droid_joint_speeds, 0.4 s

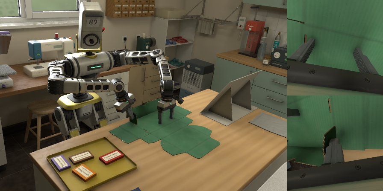R joints 96 32 -96 100 -88 62 64, 478 -25 57, 20 38 -91, 11 -93 -36, 0. L joints 106 24 -122 70 -69 69 40, 563 171 15, 8 0 -100, 2 -100 0, 90. Torso joints 380. Base. Camera 1402 -932 756, -63 67 -40, 70 71 8

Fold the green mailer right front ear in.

[-0.05, -0.34, -0.03, -0.09, -0.16, -0.06, 0.29, 1.00, 0.00, 0.00, 0.00, 0.00, 0.00, 0.00, 0.00, 0.18, 0.000, 0.000, 0.000, 0.000]
